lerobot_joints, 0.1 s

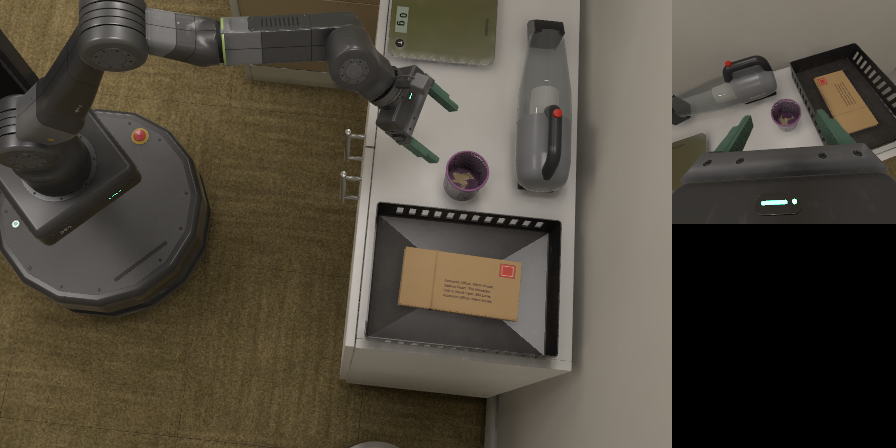R joints -56 43 51 -29 44 -141, 594 566 205, 65 38 -66, 50 -87 0, 92. Torso joints 263. Camera 882 86 1457, -21 18 -96, 63 78 1
{"j1.pos": -56.3, "j2.pos": 42.9, "j3.pos": 50.6, "j4.pos": -28.6, "j5.pos": 44.2, "j6.pos": -140.7, "grip.pos": 84, "t1.pos": 263.4}

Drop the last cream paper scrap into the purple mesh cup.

{"j1.pos": -56.7, "j2.pos": 41.4, "j3.pos": 51.7, "j4.pos": -28.5, "j5.pos": 44.7, "j6.pos": -140.6, "grip.pos": 100, "t1.pos": 263.4}
